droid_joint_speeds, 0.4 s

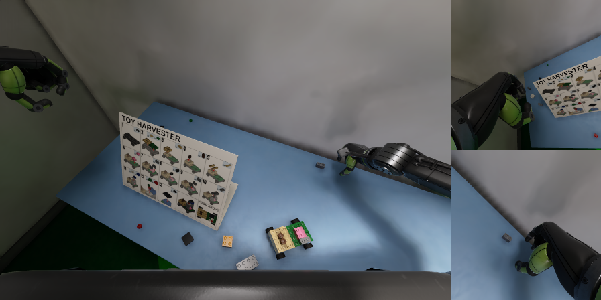R joints 38 80 -65 108 38 -45 62, 437 -428 849, -2 -2 -100, 97 -23 -2, 34, tips 15 13 124, 15 81 126, 6 44 74, -10 40 66, -22 39 59. L joints 62 82 -28 118 88 -88 24, 402 359 1168, -1 -1 -100, -99 17 0, 12, tips 17 -28 106, 17 -66 107, 6 -44 74, -10 -40 66, -21 -39 59. Torso joints 458. Base. Head 0 54. Camera 94 0 1418, 59 0 -81, 0 -100 0

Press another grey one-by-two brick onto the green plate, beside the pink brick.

[0.22, -0.07, -0.12, -0.44, 1.42, 0.52, -2.24, 0.65, 0.000, 0.000, 0.000, 0.000, 0.000, 0.000, 0.000, 0.000, 0.000, 0.000, 0.000, 0.000, 0.000, 0.000, 0.000, 0.00, 0.00, 0.00, 0.00, 0.00, 0.00, 0.00, 0.87, 0.000, 0.000, 0.000, 0.000, 0.000, 0.000, 0.000, 0.000, 0.000, 0.000, 0.000, 0.000, 0.000, 0.000, 0.000, 0.000, 0.000, 0.000, 0.000, 0.00, 0.00]
